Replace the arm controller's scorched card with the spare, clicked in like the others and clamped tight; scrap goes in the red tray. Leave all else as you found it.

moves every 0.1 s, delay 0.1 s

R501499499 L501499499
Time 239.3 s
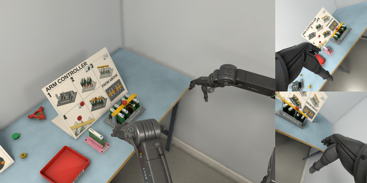C545 R578696437500600500440500580080t513490603i518589604m503590605r489590602l476588586e663670398 L498676358500600500560500420081t513510603i518411604m503410605r489410602l476412586e532668277

R501498499 L501497499
R501493499e499494501 L501493499e500494501
R501486500e499487501 L501486500e500486501
R501478500e499479501 L501479500e499479501
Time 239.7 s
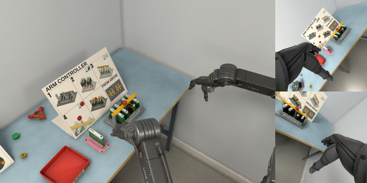C545 R578695437500600500440500580080t513490603i518589604m503590605r489590602l476588586e663670398 L498675358500600500560500420081t513510603i518411604m503410605r489410602l476412586e532668277

R501472500e499475500 L502472499e500474502
R501467499e498473499 L501467499e501472504
R501468499e498473500 L501468499e501472504
R501471499e499473500 L501470500e500473503
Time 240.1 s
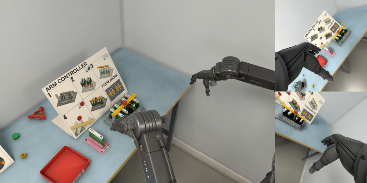C545 R578685437500600500440500580080t513490603i518589604m503590605r489590602l476588586e663662398 L498665358500600500560500420081t513510603i518411604m503410605r489410602l476412586e533660277

R501473499e499473500 L501472500e500473501
R501473499e499473500 L501473499e500473501
R501472499e499474500 L501473499e500473501
R501472500e499474501 L501473499e500474501
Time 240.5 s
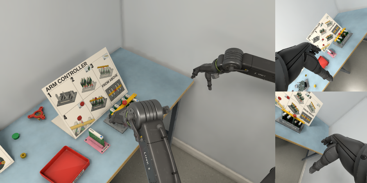C545 R578675437500600500440500580080t513490603i518589604m503590605r489590602l476588586e663650398 L498655358500600500560500420081t513510603i518411604m503410605r489410602l476412586e533649278

R501473500e499474501 L501473499e499474501
R501473500e499474501 L501472499e499473501
R501473499e500473501 L502472499e499473501
R501473499e500473500 L502472499e500473501
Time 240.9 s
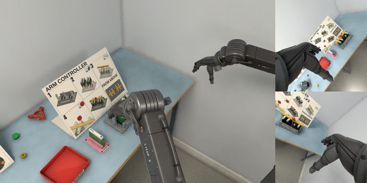C545 R578667437500600500440500580080t513490603i518589604m503590605r489590602l476588586e663644398 L498647358500600500560500420081t513510603i518411604m503410605r489410602l476412586e533642278

R502473499e500473500 L502473499e500473501
R502475499e500474501 L501475499e499474500
R501479499e501475502 L501480500e498475498
R501486499e500482502 L501487500e498483498
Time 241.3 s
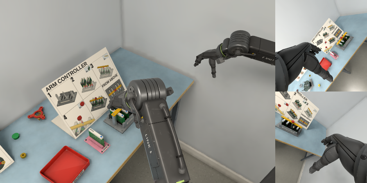C545 R578658437500600500440500580080t513490603i518589604m503590605r489590602l476588586e663634398 L498638358500600500560500420081t513510603i518411604m503410605r489410602l476412586e533633277

R501493500
L501497499
hold
hold
hold
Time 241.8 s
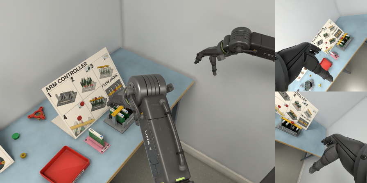C545 R578656437500600500440500580080t513490603i518589604m503590605r489590602l476588586e663630398 L498636358500600500560500420081t513510603i518411604m503410605r489410602l476412586e532628277

B503498503
B512494511
B524488523
B535482534
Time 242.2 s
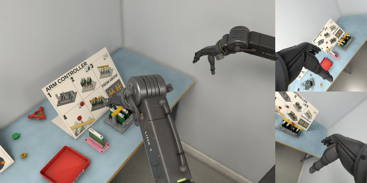C545 R573655439500600500437500577080t513490603i518589604m503590605r489590602l476588586e659630405 L496635357500600501563501423081t513510603i518411604m503410605r489410602l476412586e532628279

B544478543
B550476548
B551475549
B549476547
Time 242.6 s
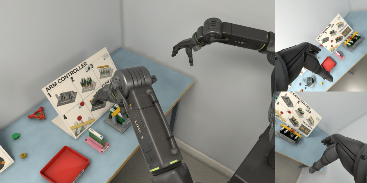C545 R552656453500600500428500569080t513490603i518589604m503590605r489590602l476588586e645630424 L485636362500600500572500431081t513510603i518411604m503410605r489410602l476412586e532628286

B543479542
B534483533
B523488523
B511494511
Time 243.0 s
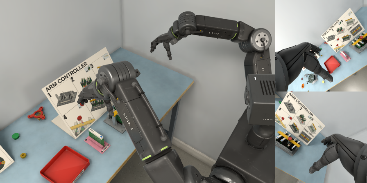C545 R530656462500600500420501560080t513490603i518589604m503590605r489590602l476588586e623630448 L475636364500600500580500440081t513510603i518411604m503410605r489410602l476412586e531628294

hold
hold
hold
hold
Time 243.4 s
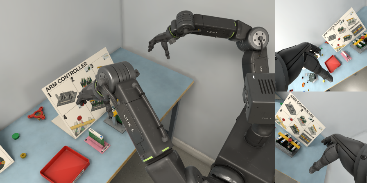C545 R530655461500600500420500560080t513490603i518589604m503590605r489590602l476588586e623630449 L476635363500600500580500440081t513510603i518411604m503410605r489410602l476412586e531628295

hold
hold
hold
hold
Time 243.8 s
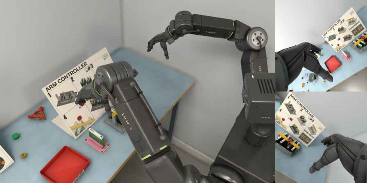C545 R529656462500600500420500560080t513490603i518589604m503590605r489590602l476588586e622630449 L475636364500600500580500440081t513510603i518411604m503410605r489410602l476412586e530628295

hold
R501500500
hold
hold
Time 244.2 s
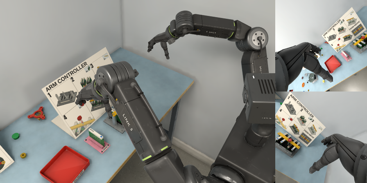C545 R530656462500600500420500560080t513490603i518589604m503590605r489590602l476588586e622630449 L475636364500600500580500440081t513510603i518411604m503410605r489410602l476412586e531628295

hold
hold
Ri501500500r500487501l500496502
Ri502500500m501500500r500463494l502476506
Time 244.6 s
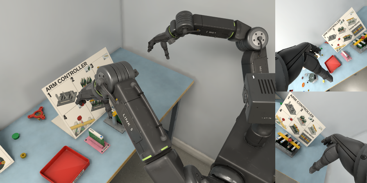C545 R530656462500600500420500560080t513490603i518589604m503590605r489590602l476588586e622630449 L475636363500600500580500440081t513510603i518411604m503410605r489410602l476412586e531628295

Rm502500500r502447471l505451493
Rr502458456l506450470
Rr502481462l504469460
Rr501496482l502492472
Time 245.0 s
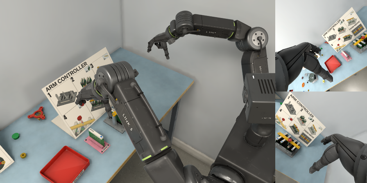C545 R530656462500600500420500560080t513490603i520589604m505590605r491534569l482534571e622630449 L475636363500600500580500440081t513510603i518411604m503410605r489410602l476412586e531628295

Rl500501487
R501500500t500501500i500496501m500498500r500500496
R501505502t500507501i500490501m500493500
R501513505500499500500t500511501i500486501m500488500
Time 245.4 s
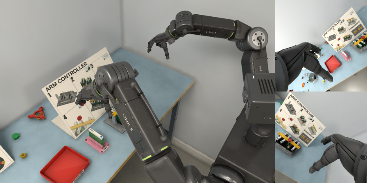C545 R530656462500600500420500560080t513490603i520587605m505589605r492534557l482533551e622630449 L475636363500600500580500440081t513510603i518411604m503410605r489410602l476412586e531628295

R500526510500497500500t500515501i500488500m500488500
R499538515500495500500t500513500i500489500m500488500e502520523
R498548520500492500500t500511500i500496500m500489500e503527529
R498554522500490500500t500506500i500496500m500495500e502535534
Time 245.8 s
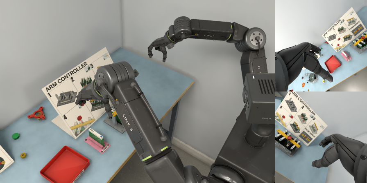C545 R529667466500600500417500556051t513507604i520570606m505572605r492534556l482533550e623635455 L475636363500600500580500440081t513510603i518411604m503410605r489410602l476412586e530628295

R498557523500489500500t500504500i500499500m500499500e502537533
R498558523500489501500t501515498i500492499m500495499r500500499l500500499e502536529
R498559524500489501500t500502500i500499500m500499500r500499500l500500499e502533524
R498559523500489501500t500498500m500498500r500499500l500499500
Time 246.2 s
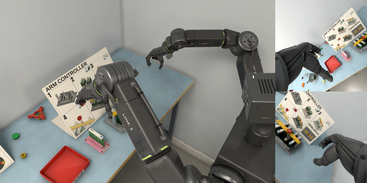C545 R528685474500600500411500546038t513516604i520566605m505568605r492534555l482533550e624644463 L475636364500600500580500440081t513510603i518411604m503410605r489410602l476412586e531628295

R499556522500490500500r500500501l500500501e499534520
R499552520500492500500e498535519
R499542517500495500500r500501500
R499530512500497501500
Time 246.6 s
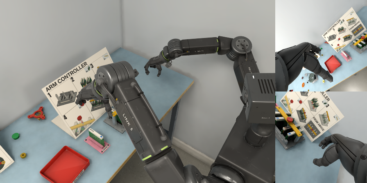C545 R527703481501600500407501536044t513511604i520568605m505568605r492534556l482533550e624655470 L475636364500600500580500440081t513510603i518411604m503410605r489410602l476412586e531628295

R500517506
R501507502
hold
R501500500
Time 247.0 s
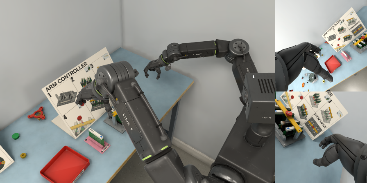C545 R527709483500600500406500534044t513511604i520568605m505568605r492534556l482533551e624660472 L475636364500600500580500440081t513510603i518411604m503410605r489410602l476412586e531628295

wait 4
R502499499
R502498498
hold
R501499499
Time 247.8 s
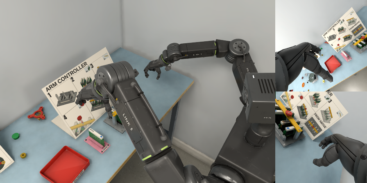C545 R527709483500600500406500534044t513511604i520568605m505568605r492534556l482533551e624661472 L475636364500600500580500440081t513510603i518411604m503410605r489410602l476412586e531628295

hold
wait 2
Li499500500m500511500r500504501
Li497500500m500533492r500524499l501513505
Li496500500m501548473r501551481l504539502
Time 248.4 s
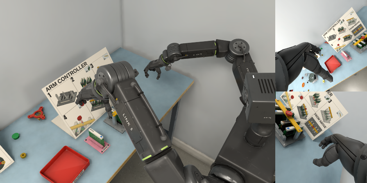C545 R527709483500600500406500534044t513511604i520568605m505568605r492534556l482533551e624660472 L475636364500600500580500440081t513510603i517411604m503416605r489412603l476412586e531628295

Li496500500m502540461r502551460l506554481
Lm502521466r503530456l504541462
Lm501506481r502508470l503518463
hold
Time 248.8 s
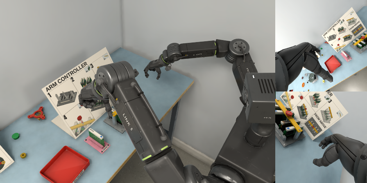C545 R527709483500600500406500534044t513511604i520568605m505568605r492534556l482533551e624660472 L475636364500600500580500440060t513510603i513412604m505463566r492466562l482468563e531628295

Ll500499494
Ll500499498
L500499496501500500500
L497497489502500501500
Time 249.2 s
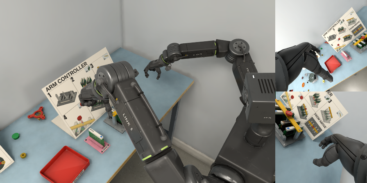C545 R527709483500600500406500534044t513511604i520568605m505568605r492534556l482533551e624660472 L475636364500600500580500440060t513511603i513412604m505464563r492466556l482467551e531628295

L494496479504499502500
L491495468506498503500
L489495458508498504500
L486497450510499504500e503520463
